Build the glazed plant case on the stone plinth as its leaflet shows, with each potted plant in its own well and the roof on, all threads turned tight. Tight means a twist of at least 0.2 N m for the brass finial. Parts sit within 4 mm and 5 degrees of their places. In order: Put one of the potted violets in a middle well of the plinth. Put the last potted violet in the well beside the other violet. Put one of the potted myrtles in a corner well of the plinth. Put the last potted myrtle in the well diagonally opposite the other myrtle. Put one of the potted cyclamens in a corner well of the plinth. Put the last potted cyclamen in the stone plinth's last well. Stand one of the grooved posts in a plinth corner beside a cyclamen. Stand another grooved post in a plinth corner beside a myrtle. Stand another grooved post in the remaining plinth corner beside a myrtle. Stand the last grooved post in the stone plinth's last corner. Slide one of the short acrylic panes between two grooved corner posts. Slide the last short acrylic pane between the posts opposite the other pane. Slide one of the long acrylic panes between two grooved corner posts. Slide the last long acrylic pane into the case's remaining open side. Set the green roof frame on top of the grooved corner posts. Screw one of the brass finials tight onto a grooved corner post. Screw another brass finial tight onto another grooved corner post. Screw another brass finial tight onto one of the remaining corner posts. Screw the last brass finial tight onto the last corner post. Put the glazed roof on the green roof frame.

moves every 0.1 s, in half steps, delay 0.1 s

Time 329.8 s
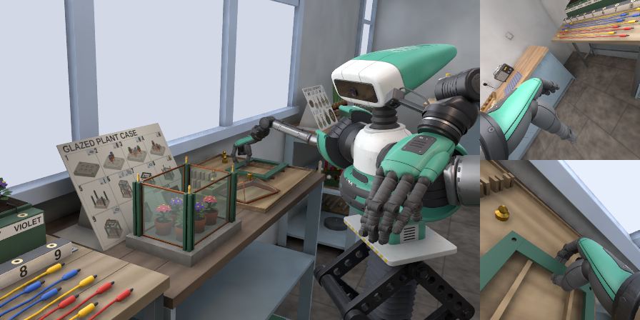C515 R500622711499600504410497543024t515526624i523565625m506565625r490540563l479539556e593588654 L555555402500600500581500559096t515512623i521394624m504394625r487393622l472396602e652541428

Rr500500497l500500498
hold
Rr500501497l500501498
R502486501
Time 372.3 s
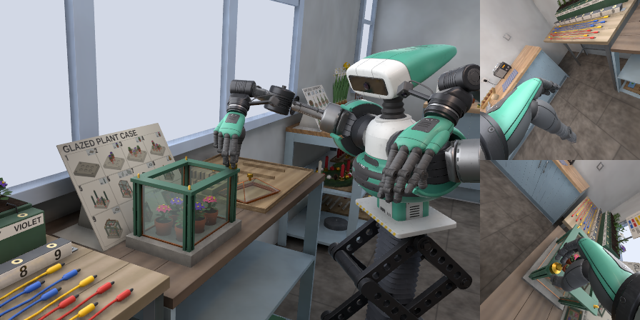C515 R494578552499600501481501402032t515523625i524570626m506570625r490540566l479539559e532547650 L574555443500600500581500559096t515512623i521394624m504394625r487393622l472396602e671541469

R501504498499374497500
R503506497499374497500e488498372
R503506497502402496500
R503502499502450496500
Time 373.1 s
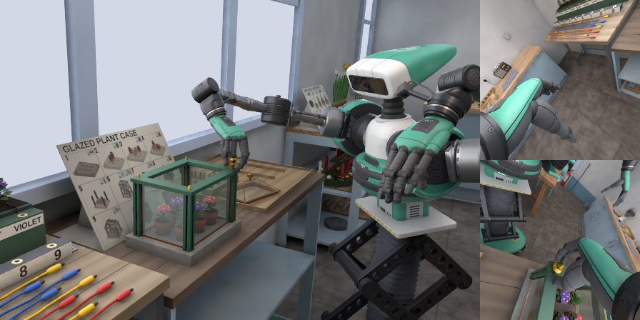C515 R494579552500600500577500437032t515523625i524570626m506570625r490540566l479539559e528551623 L574555443500600500581500559096t515512623i521394624m504394625r487393622l472396602e671541469

hold
R501500498
hold
R500500500
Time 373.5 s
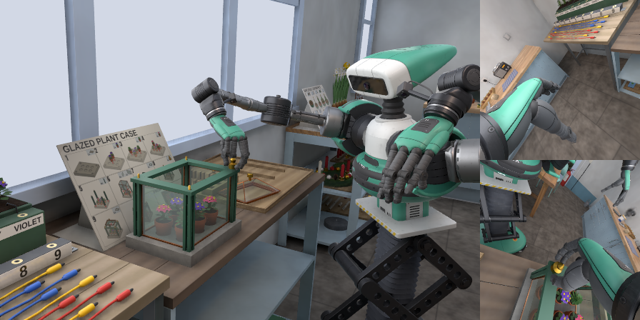C515 R494579552500600500577500436032t515523625i524570626m506570625r490540566l479539559e528551623 L574555443500600500581500559096t515512623i521394624m504394625r487393622l472396602e671541469

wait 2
R500500500500502500500t500504500i500496500m500498501
R500500500500504500500t500506500i500495500m500496501
R500500500500510500500i500494500m500495500
R502498501498518499500t500505500i500494500m500494500
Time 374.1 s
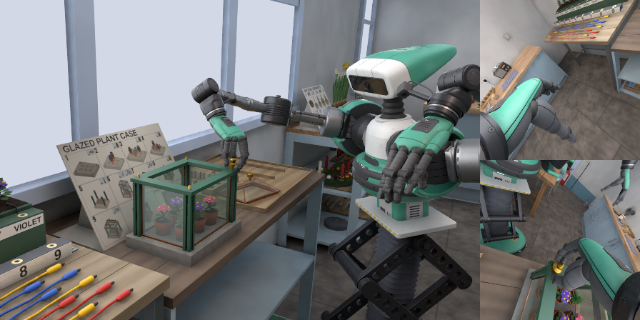C515 R494579552500600500576500436026t515527625i524567626m506568626r490540566l479539559e528551623 L574555443500600500581500559096t515512623i521394624m504394625r487393622l472396602e671541469

R502498501498536499500t500501500i500499500m500499500
R500498500500554500500t501508498i499497499m500497499r500500499l500500499
R499500502500582500500t502513496i499495498m500495497r500500497l500500497e506494589
R499500502500604500500t502516495i499493498m500493497
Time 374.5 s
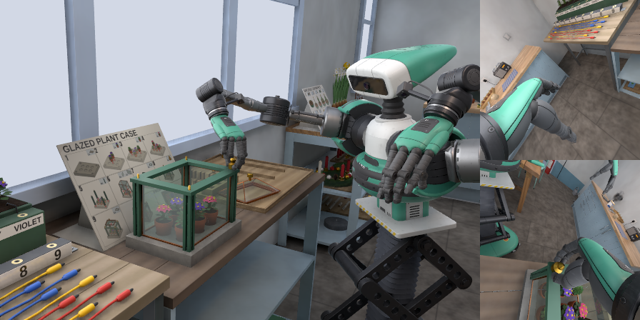C515 R494579551500600500560500420020t515529625i524564626m506565626r490540566l479539559e527552631 L574555443500600500581500559096t515512623i521394624m504394625r487393622l472396602e671541469

R501498503500618500500t502517494i499492497m500492496r500500497l501500497
R502498501497620501500r500500497e528458579
R503498499497618501500l501501498
R503498499499614502500r500500497l500500498
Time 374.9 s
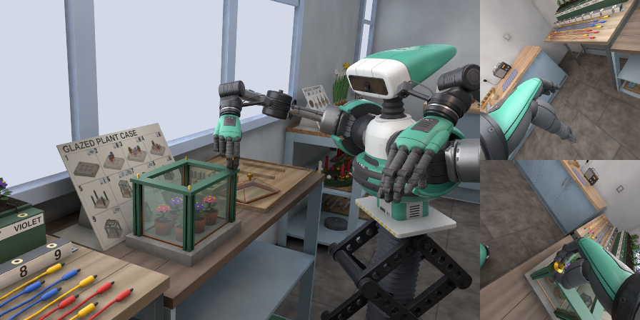C515 R494579552500600501488501401017t515532624i524563625m507564624r490540561l479540555e531547649 L574555443500600500581500559096t515512623i521394624m504394625r487393622l472396602e671541469

R501496498499612502500m499492497l500500498
R498496499499614502500r500501497l500500498e513436469
R498496499500616500500
R500496500502620501500e506440418
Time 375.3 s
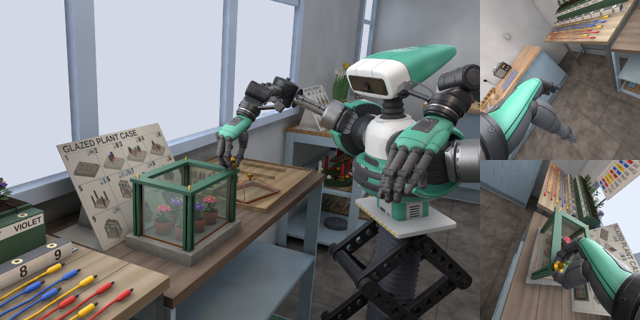C515 R495579552501600500422501438017t514532624i524563625m506564624r490540558l479540553e535536650 L574555443500600500581500559096t515512623i521394624m504394625r487393622l472396602e671541469

R500498500504622502500t503516495r499501499l500501499
R498496499504624502500
R498496499502622501500e506478381
R500496500502622501500r500501499l500501499
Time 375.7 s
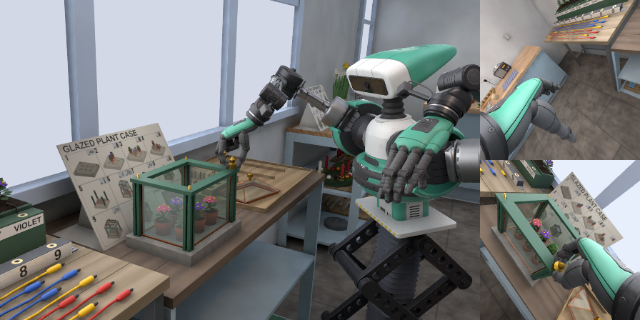C515 R494580552501600500401501516017t515532624i524563625m506564624r490541557l478541552e536527633 L574555443500600500581500559096t515512623i521394624m504394625r487393622l472396602e671541469

R502496501504622500500e513504380
R503498499503622499500
R503496499503590499500
R502496501502544501500
